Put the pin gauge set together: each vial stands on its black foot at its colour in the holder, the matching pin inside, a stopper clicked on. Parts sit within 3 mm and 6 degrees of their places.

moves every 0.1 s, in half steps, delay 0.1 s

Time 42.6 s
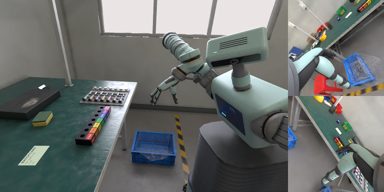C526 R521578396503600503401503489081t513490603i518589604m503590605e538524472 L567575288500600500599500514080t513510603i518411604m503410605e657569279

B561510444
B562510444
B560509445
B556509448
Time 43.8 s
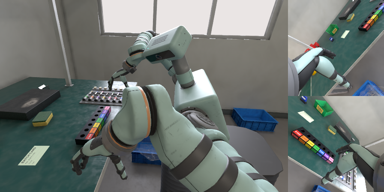C526 R472578427503600501403503523081t513490603i518589604m503590605e512524494 L479575310500600500598500480080t513510603i518411604m503410605e556569272

hold
hold
hold
hold
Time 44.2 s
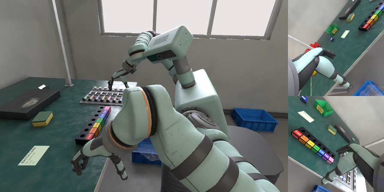C526 R472578427503600501403503523081t513490603i518589604m503590605e511524494 L479575310500600500598500480080t513510603i518411604m503410605e556569272

hold
hold
hold
Rm500499500
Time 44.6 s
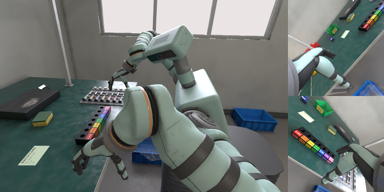C526 R472578427503600501403503523081t513490603i518589604m503590605e511524494 L479575310500600500598500480080t513510603i518411604m503410605e556569272

Ri498500500m500487500
Ri497500500m500460488
Ri496500500m501453471
Ri497500500m502463460
